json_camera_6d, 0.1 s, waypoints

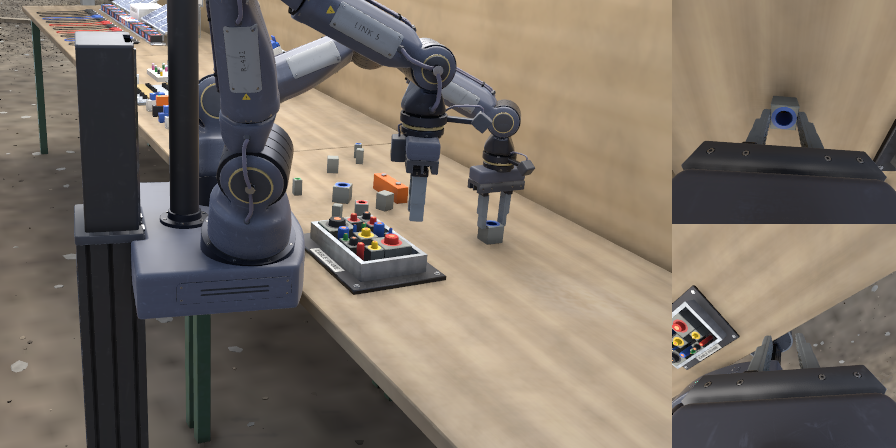R 123 -24 1359, -5 93 35, -3 35 -93, 33. L 331 -6 1872, -5 93 35, -92 10 -38, 38. Base. Camera 1534, 5 -93 -35
{"right": {"position": [0.123, -0.024, 1.359], "rotation": [0.998, 0.056, -0.011, -0.031, 0.354, -0.935], "gripper": 0.033}, "left": {"position": [0.331, -0.006, 1.872], "rotation": [0.387, 0.344, -0.856, -0.921, 0.097, -0.377], "gripper": 0.038}, "base": [0.000, 0.000, 0.000]}

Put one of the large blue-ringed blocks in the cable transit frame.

{"right": {"position": [0.123, -0.024, 1.359], "rotation": [0.998, 0.056, -0.011, -0.030, 0.354, -0.935], "gripper": 0.033}, "left": {"position": [0.329, -0.049, 1.854], "rotation": [0.391, 0.341, -0.855, -0.919, 0.099, -0.382], "gripper": 0.029}, "base": [0.000, 0.000, -0.001]}
